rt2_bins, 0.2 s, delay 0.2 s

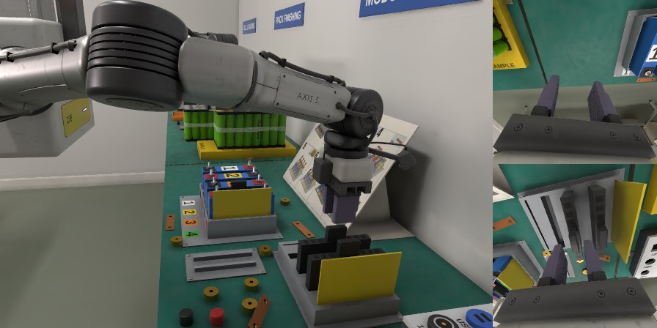R 610 -385 899, 0 0 -100, 5 -100 0, 28. L 460 200 989, 0 0 -100, -20 -98 0, 46. Base. Camera 367 -904 1164, 15 94 -32, 99 -15 2

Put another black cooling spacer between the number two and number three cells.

0 129 128 118 128 128 128 178 128 128 128 128 128 128 130 128 128 128
